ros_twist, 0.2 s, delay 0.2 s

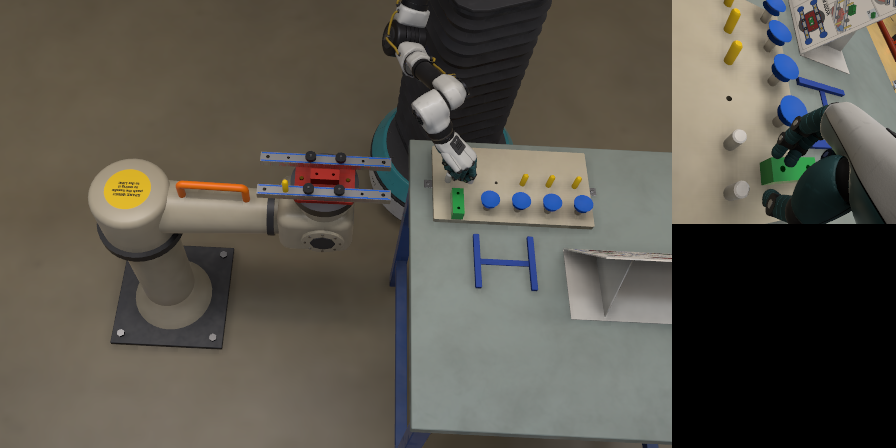R 505 -290 948, -1 -2 -100, 77 63 -2, 30, tips 15 25 124, 24 69 125, 6 69 125, -10 40 66, -21 39 59. Base. Camera 1363 -916 2524, -45 16 -88, 30 95 2

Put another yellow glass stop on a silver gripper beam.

twist: {linear: {x: 0.062, y: 0.265, z: -0.009}, angular: {x: -0.01, y: 0.01, z: 1.14}}
gripper: {position: 0.031}
thumb: {thumb_x: 0.000, thumb_y: 0.000, thumb_z: 0.000}
index: {index_x: 0.000, index_y: 0.000, index_z: 0.000}
middle: {middle_x: 0.000, middle_y: 0.000, middle_z: 0.000}
ring: {ring_x: 0.000, ring_y: 0.000, ring_z: 0.000}
little: {little_x: 0.000, little_y: 0.000, little_z: 0.000}
cmd_vel: {linear: {x: 0.000, y: 0.000}, angular: {z: 0.00}}
